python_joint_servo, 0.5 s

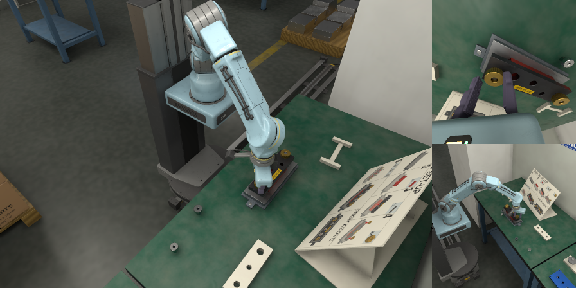R joints 50 44 27 94 -40 56 -67, 522 -298 898, 0 -1 -100, -63 77 -1, 40. Torso joints 500. Base. Camera 787 -809 1630, -45 53 -72, 78 63 -2
arm.servo_j([0.874, 0.761, 0.466, 1.649, -0.696, 0.971, -1.166])
arm.gripper.move(0.040)
torso.move(0.500)
base.move(0.000, 0.000, 0.000)

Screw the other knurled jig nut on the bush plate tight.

arm.servo_j([0.891, 0.768, 0.485, 1.644, -0.716, 0.979, -1.258])
arm.gripper.move(0.001)
